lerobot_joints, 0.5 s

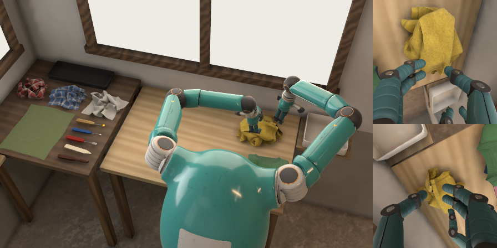R joints 118 60 -96 92 101 -70 -104, 568 -156 929, 13 5 -99, -93 35 -11, 27, tips 0 -23 145, 12 21 146, -12 21 147. L joints 98 34 -72 98 60 -76 -98, 537 -57 879, 40 -21 -89, 91 -4 42, 33, tips 0 26 146, 12 -24 147, -12 -24 147. Torso joints 430. Base. Camera -830 -171 2407, 63 21 -75, 30 -95 -2
{"right_j1.pos": 117.6, "right_j2.pos": 59.7, "right_j3.pos": -95.8, "right_j4.pos": 92.2, "right_j5.pos": 100.9, "right_j6.pos": -69.5, "right_j7.pos": -104.3, "right_grip.pos": 21, "right_thumb_x.pos": 0.0, "right_thumb_y.pos": -22.6, "right_thumb_z.pos": 145.4, "right_index_x.pos": 11.5, "right_index_y.pos": 21.3, "right_index_z.pos": 146.5, "right_middle_x.pos": -11.5, "right_middle_y.pos": 21.2, "right_middle_z.pos": 146.6, "left_j1.pos": 97.7, "left_j2.pos": 34.2, "left_j3.pos": -71.9, "left_j4.pos": 98.4, "left_j5.pos": 59.7, "left_j6.pos": -75.6, "left_j7.pos": -97.7, "left_grip.pos": 26, "left_thumb_x.pos": 0.0, "left_thumb_y.pos": 25.6, "left_thumb_z.pos": 145.8, "left_index_x.pos": 11.5, "left_index_y.pos": -24.5, "left_index_z.pos": 146.9, "left_middle_x.pos": -11.5, "left_middle_y.pos": -24.1, "left_middle_z.pos": 146.5, "t1.pos": 430.1, "forward.pos": 0.0, "left.pos": 0.0, "turn_left.pos": 0.0}

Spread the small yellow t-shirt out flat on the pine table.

{"right_j1.pos": 117.6, "right_j2.pos": 59.7, "right_j3.pos": -95.8, "right_j4.pos": 92.2, "right_j5.pos": 100.9, "right_j6.pos": -69.5, "right_j7.pos": -104.3, "right_grip.pos": 21, "right_thumb_x.pos": 0.0, "right_thumb_y.pos": -22.9, "right_thumb_z.pos": 145.4, "right_index_x.pos": 11.5, "right_index_y.pos": 22.1, "right_index_z.pos": 146.6, "right_middle_x.pos": -11.5, "right_middle_y.pos": 21.5, "right_middle_z.pos": 146.7, "left_j1.pos": 96.7, "left_j2.pos": 23.7, "left_j3.pos": -80.3, "left_j4.pos": 95.3, "left_j5.pos": 42.3, "left_j6.pos": -74.4, "left_j7.pos": -92.1, "left_grip.pos": 28, "left_thumb_x.pos": 0.0, "left_thumb_y.pos": 26.3, "left_thumb_z.pos": 145.7, "left_index_x.pos": 11.5, "left_index_y.pos": -25.1, "left_index_z.pos": 146.9, "left_middle_x.pos": -11.5, "left_middle_y.pos": -25.7, "left_middle_z.pos": 146.5, "t1.pos": 430.1, "forward.pos": 0.0, "left.pos": 0.0, "turn_left.pos": 0.0}
